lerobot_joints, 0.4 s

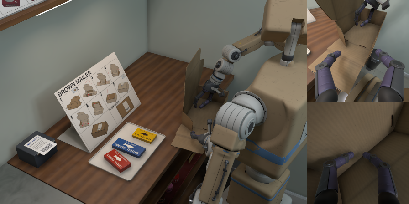R joints 83 39 -110 98 -37 -8 70, 438 -170 25, 25 40 -88, 23 86 46, 21, tips 0 -18 145, 0 20 147. L joints -5 30 -64 126 18 -34 102, 278 11 62, 62 -66 -42, -70 -71 9, 89, tips 0 54 146, 0 -52 147. Torso joints 557. Base. Camera -327 1030 1058, 54 -61 -58, -75 -67 0
{"right_j1.pos": 82.7, "right_j2.pos": 39.3, "right_j3.pos": -109.9, "right_j4.pos": 97.9, "right_j5.pos": -37.4, "right_j6.pos": -8.1, "right_j7.pos": 70.2, "right_grip.pos": 17, "right_thumb_x.pos": 0.0, "right_thumb_y.pos": -17.8, "right_thumb_z.pos": 144.9, "right_index_x.pos": 0.0, "right_index_y.pos": 20.2, "right_index_z.pos": 147.1, "left_j1.pos": -4.5, "left_j2.pos": 30.3, "left_j3.pos": -63.9, "left_j4.pos": 126.3, "left_j5.pos": 17.8, "left_j6.pos": -34.1, "left_j7.pos": 102.1, "left_grip.pos": 71, "left_thumb_x.pos": 0.0, "left_thumb_y.pos": 53.6, "left_thumb_z.pos": 146.0, "left_index_x.pos": 0.0, "left_index_y.pos": -52.3, "left_index_z.pos": 147.0, "t1.pos": 557.1, "forward.pos": 0.0, "left.pos": 0.0, "turn_left.pos": 0.0}

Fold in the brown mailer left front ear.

{"right_j1.pos": 81.6, "right_j2.pos": 39.2, "right_j3.pos": -110.4, "right_j4.pos": 97.1, "right_j5.pos": -36.6, "right_j6.pos": -8.1, "right_j7.pos": 69.2, "right_grip.pos": 35, "right_thumb_x.pos": 0.0, "right_thumb_y.pos": -40.8, "right_thumb_z.pos": 149.7, "right_index_x.pos": 0.0, "right_index_y.pos": 20.3, "right_index_z.pos": 147.0, "left_j1.pos": 13.0, "left_j2.pos": 28.3, "left_j3.pos": -61.6, "left_j4.pos": 114.2, "left_j5.pos": -2.8, "left_j6.pos": -31.0, "left_j7.pos": 117.0, "left_grip.pos": 71, "left_thumb_x.pos": 0.0, "left_thumb_y.pos": 53.5, "left_thumb_z.pos": 146.0, "left_index_x.pos": 0.0, "left_index_y.pos": -52.7, "left_index_z.pos": 147.0, "t1.pos": 556.7, "forward.pos": 0.0, "left.pos": 0.0, "turn_left.pos": 0.0}
